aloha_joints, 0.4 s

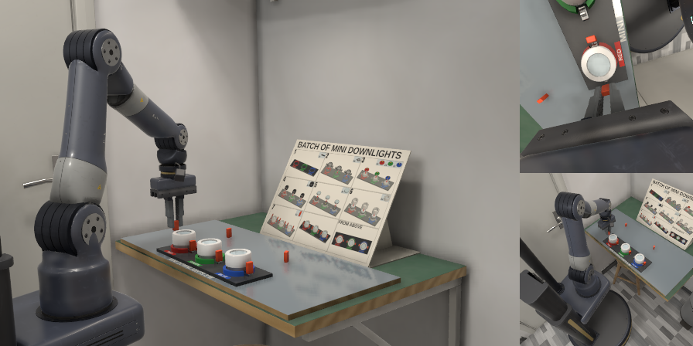R joints -12 21 101 0 58 116, 422 76 84, 0 0 -100, -97 26 1, 14. Torso joints 425. Base. Camera -649 -1051 453, 78 61 -16, 61 -79 -3
[-0.203, 0.364, 1.765, 0.006, 1.016, 2.032, 0.13, 0.425, 0.000, 0.000, 0.000]

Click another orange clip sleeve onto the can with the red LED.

[-0.207, 0.405, 1.794, 0.002, 0.945, 2.033, 0.00, 0.425, 0.000, 0.000, 0.000]
